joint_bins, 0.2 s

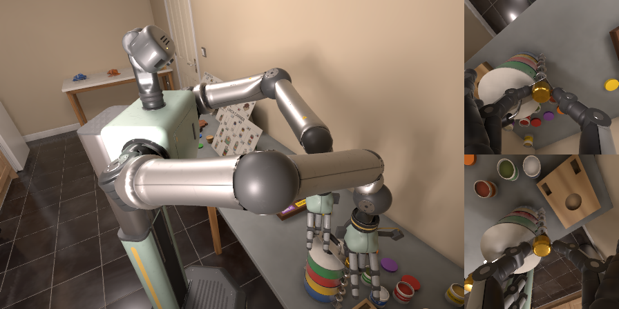R joints 113 24 -127 81 -66 25 -129, 615 -201 1026, -1 0 -100, 8 -100 0, 30, tips 0 -24 145, 23 100 131, 0 23 147, -23 97 134. L joints 107 -5 -111 75 -71 22 78, 537 -79 1024, 0 -1 -100, 6 100 -1, 28, tips 0 24 145, 23 -90 139, 0 -22 146, -23 -89 139. Torso joints 798. Base. Camera 393 -649 1665, -15 82 -55, 99 13 -7

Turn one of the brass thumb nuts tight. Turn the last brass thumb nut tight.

128 129 129 129 127 127 128 60 128 128 128 128 129 127 128 128 128 128 129 127 128 128 128 128 128 128 128 59 128 128 128 128 123 124 128 128 128 128 124 125 128 128 128 128
